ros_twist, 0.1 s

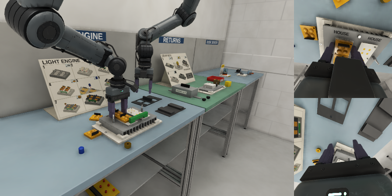R 292 -183 115, 0 0 -100, -81 -59 0, 61. L 238 37 64, 0 0 -100, 0 -100 0, 57. Base. Camera -316 488 381, 62 -72 -32, -74 -67 5

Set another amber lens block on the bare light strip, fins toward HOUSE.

right_twist: {linear: {x: 0.000, y: 0.000, z: 0.000}, angular: {x: 0.00, y: 0.00, z: 0.00}}
right_gripper: {position: 0.061}
left_twist: {linear: {x: 0.001, y: 0.002, z: 0.020}, angular: {x: 0.00, y: 0.00, z: 0.00}}
left_gripper: {position: 0.064}
cmd_vel: {linear: {x: 0.000, y: 0.000}, angular: {z: 0.00}}
